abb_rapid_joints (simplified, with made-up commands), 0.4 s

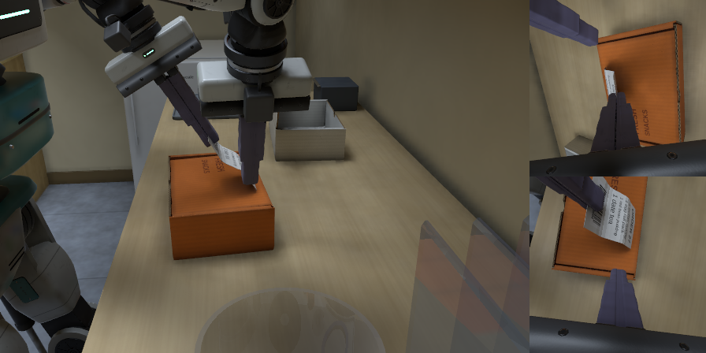R joints 114 41 -119 89 -54 67 -63, 501 -166 133, -4 34 -94, 99 15 1, 0. L joints 102 -4 -93 99 -107 95 20, 439 -77 156, 50 7 -86, -86 -12 -50, 0. Torso joints 369. Base. Camera 503 -768 401, 3 91 -41, 100 -3 0
T_ROB_R: MoveAbsJ [113.7,41.1,-119.4,88.7,-53.6,67.4,-63.3], v10, fine, tool0;
T_ROB_R: g_MoveTo 0.0;
T_ROB_L: MoveAbsJ [102.0,-3.6,-93.4,98.9,-107.1,94.7,20.2], v10, fine, tool0;
T_ROB_L: g_MoveTo 0.0;
Set_torso [369.0];
Set_base [0.0,0.0,0.0];

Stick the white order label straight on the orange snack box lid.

T_ROB_R: MoveAbsJ [111.8,31.9,-118.2,91.2,-55.1,60.8,-52.6], v300, fine, tool0;
T_ROB_L: MoveAbsJ [98.5,-5.8,-97.3,102.7,-110.5,93.8,27.2], v150, fine, tool0;
Set_base [0.0,-0.1,0.0];
